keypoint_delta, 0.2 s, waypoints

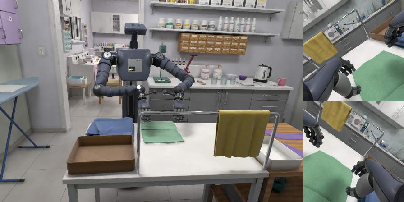R -3 506 1167, 16 97 -20, 18 -22 -96, 45, tips 15 17 124, 21 77 125, 4 77 125, -13 77 121, -28 79 109. L 178 505 1187, -11 97 -23, -4 23 97, 45, tips 15 -17 124, 21 -77 125, 4 -77 125, -13 -77 122, -28 -79 110. Base. Camera 614, 1 31 95, 100 -4 0

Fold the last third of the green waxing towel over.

R504511463500500514500507512t500500500m500500500r500500500l500500500 L505511462499498516499506515t500501500i500500500m500500499l499501499 B500500500
